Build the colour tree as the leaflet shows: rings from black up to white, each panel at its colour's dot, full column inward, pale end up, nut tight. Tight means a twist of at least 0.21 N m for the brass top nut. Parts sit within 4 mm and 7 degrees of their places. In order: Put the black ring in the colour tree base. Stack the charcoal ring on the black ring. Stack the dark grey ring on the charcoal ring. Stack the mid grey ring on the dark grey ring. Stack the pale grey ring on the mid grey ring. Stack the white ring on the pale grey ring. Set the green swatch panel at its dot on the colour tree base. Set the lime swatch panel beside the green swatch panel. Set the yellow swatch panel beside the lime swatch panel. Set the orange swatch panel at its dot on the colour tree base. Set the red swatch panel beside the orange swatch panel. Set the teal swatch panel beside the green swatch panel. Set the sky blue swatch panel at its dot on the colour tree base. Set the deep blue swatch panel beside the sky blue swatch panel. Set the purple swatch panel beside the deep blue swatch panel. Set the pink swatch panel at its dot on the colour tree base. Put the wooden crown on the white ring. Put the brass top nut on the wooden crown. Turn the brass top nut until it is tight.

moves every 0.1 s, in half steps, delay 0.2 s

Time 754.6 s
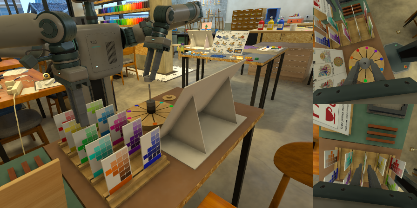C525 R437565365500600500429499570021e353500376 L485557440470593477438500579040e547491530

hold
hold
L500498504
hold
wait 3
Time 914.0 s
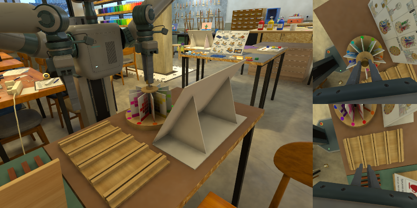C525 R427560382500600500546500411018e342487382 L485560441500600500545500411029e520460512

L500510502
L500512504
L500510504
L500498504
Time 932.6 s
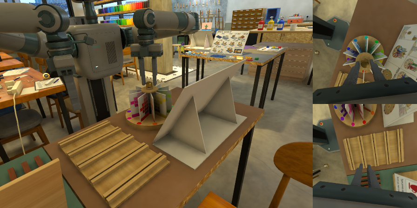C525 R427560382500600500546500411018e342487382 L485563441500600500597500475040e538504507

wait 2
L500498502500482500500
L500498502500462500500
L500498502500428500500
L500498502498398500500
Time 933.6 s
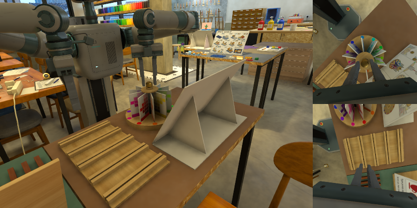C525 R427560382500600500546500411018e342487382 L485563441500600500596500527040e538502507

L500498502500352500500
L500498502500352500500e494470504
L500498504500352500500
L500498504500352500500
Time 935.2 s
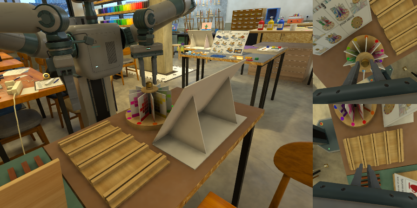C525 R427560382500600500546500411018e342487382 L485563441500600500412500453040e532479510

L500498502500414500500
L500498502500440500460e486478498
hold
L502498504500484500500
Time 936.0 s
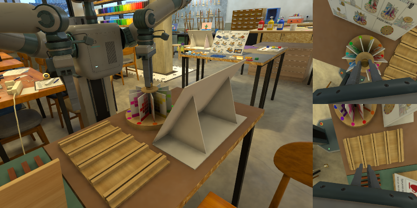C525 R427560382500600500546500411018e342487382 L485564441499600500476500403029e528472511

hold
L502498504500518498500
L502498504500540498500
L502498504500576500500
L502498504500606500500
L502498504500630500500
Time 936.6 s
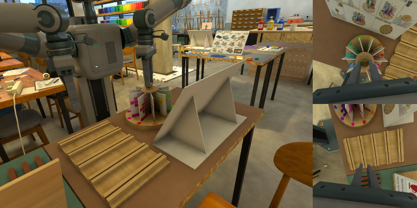C525 R427560382500600500546500411018e342487382 L485564441500600500468500405029e528473510

L502498504500642500500
L502498504500648500500e518542496
L502498504500650500500
L500498504500650500500
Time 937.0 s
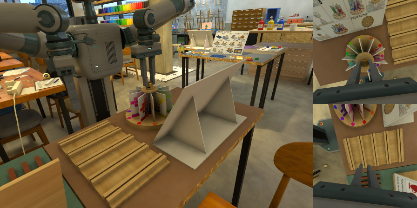C525 R427560382500600500546500411018e342487382 L485564441500600500417500444029e532479510

L500498504500650500500
L500498504500650500500
L500498504500650500500
L500498504500650500500e510538494
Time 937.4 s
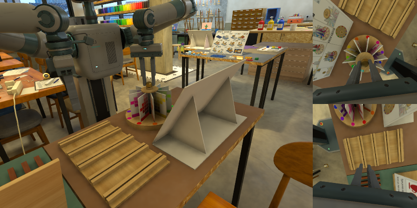C525 R427560382500600500546500411018e342487382 L485564441500600500403500526029e534486509

L500498504500650500500
L500498504500650500500
L500498504500650500500e506532494
L500498504500650500500
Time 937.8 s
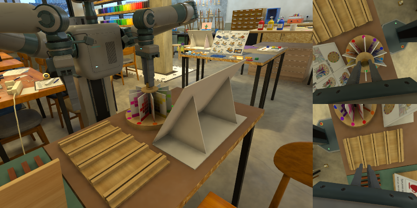C525 R427560382500600500546500411018e342487382 L485564441500600500456500590029e536492509

L500498504500652500500
L500498504500652500500
L500498506500650500500e502528492
L500498506500650500500
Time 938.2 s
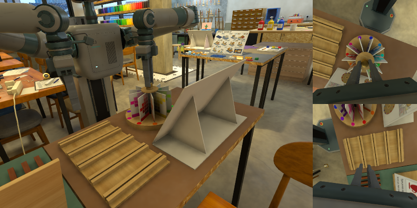C525 R427560382500600500546500411018e342487382 L485564441500600500538500592029e537497508

L500498506500648500500
L500498506500636500500
L500498506500618500500
L500498506500588500500
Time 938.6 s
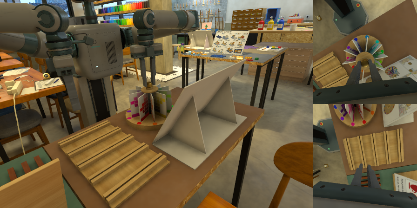C525 R427560382500600500546500411018e342487382 L485564440500600500595500532029e538502507

L500498506500560500511
L500498506500534500500
L500498504
hold
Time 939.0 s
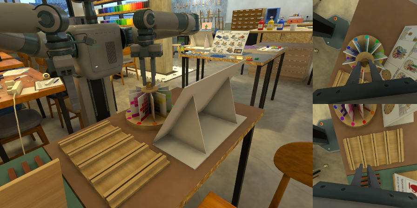C525 R427560382500600500546500411018e342487382 L485564441500600500597500476040e538505507

hold
hold
hold
hold
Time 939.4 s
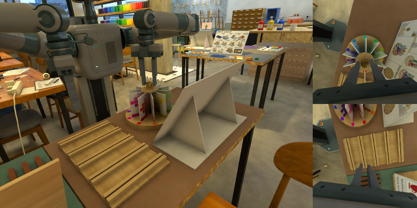C525 R427560382500600500546500411018e342487382 L485564441500600500595500469040e539505507

L500498504500482500500e498490500
L500498502500462500500
L500498502500428500500
L500498502500398500500
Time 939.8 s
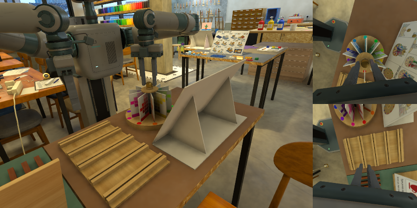C525 R427560382500600500546500411018e342487382 L485564441500600500596500474040e538505507

L500498502500374500500
L500498504500362500500
L500498504500356500500e496476502
L500498504500354500500
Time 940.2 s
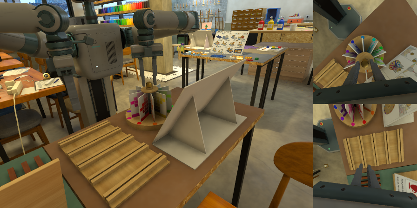C525 R427560382500600500546500411018e342487382 L485564441500600500595500530040e538502507

L500498502500354500500
L500498502500354500500
L498498502498354500500e494472504
L500498504500354500500
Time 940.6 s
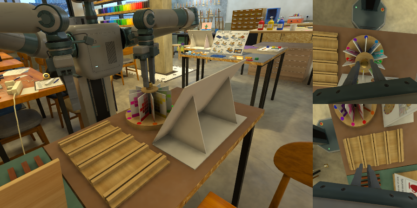C525 R427560382500600500546500411018e342487382 L485564441500600500543500590040e538498508

L500498504498354500500
L500498504500354500500
L500498502498354500500e492468504
L500498502500354500500
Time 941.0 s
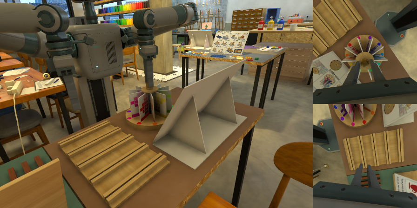C525 R427560382500600500546500411018e342488382 L485564441500600500462500592040e536493508

L500498502498352500500
L498498504500352500500e488464502
L500498504498352500500
L500496502500354500500
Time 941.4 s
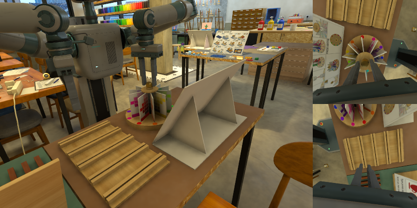C525 R427560382500600500546500411018e342487382 L485564441500600500406500534040e535488509

L500498502500354500500
L500498502500354500500e480458503
L498498502500354500500
L500496504500354500500
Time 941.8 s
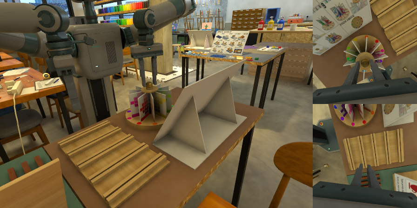C525 R427560382500600500546500411018e342487382 L485564441500600501412500453040e533482510

L500496504500354500500
L500498504500356500500
L500498502500368498500
L500498502500386498500
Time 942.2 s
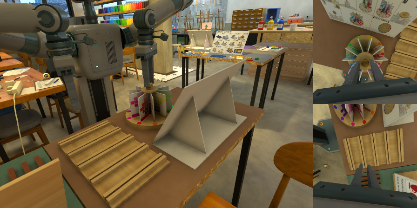C525 R427560382500600500546500411018e342487382 L485564441500600500475500403040e529474510

L500498502500414500500
L500498504498440500460
hold
L500498504500486500500
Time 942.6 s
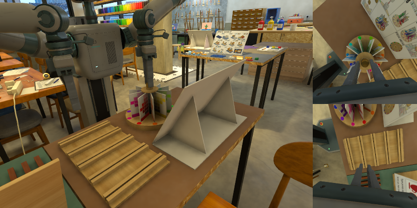C525 R427560382500600500546500411018e342487382 L485564441500600500536500407039e525468510

hold
hold
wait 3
L500498504500516500500
L500498504500538500500
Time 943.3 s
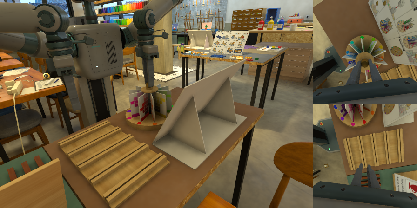C525 R427560382500600500546500411018e342487382 L485564441500600500545500411029e524466511

L500498504500572500500e514524498
L500498504500600500500
L500498504500624500500
L500498504500636500500
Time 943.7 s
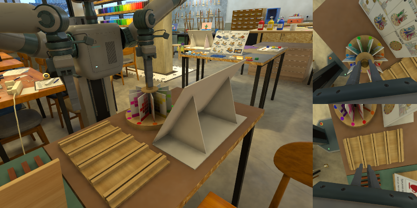C525 R427560382500600500546500411018e342487382 L485564441500600500522500402029e525468511

L500498504500642500500
L500498504500644500500
L500498506500646500500e522546493
L500498506500646500500
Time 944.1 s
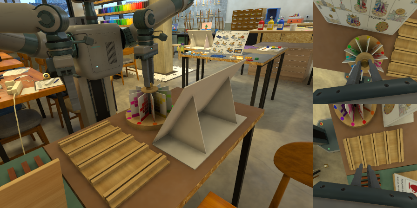C525 R427560382500600500546500411018e342488382 L485564440500600500448500414029e530475510

L500498506500646500500
L500498506500646500500
L500498506500646500500
L500498506500644500500e512540494
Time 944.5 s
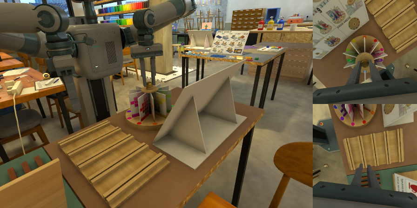C525 R427560382500600500546500411018e342487382 L485564440500600500402500480029e533482510

L500498506500644500500
L500498506500646500500
L502498506500646500500e508534494
L502498506500646500500
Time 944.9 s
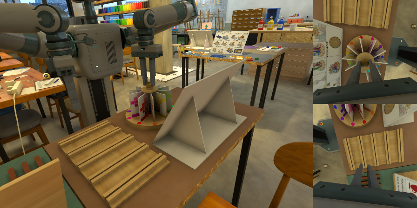C525 R427560382500600500546500411018e342487382 L485564440500600500419500558029e535489509

L502498506500644500500
L502498506500644500500
L502498504500646500500
L502498504500646500500e502528492
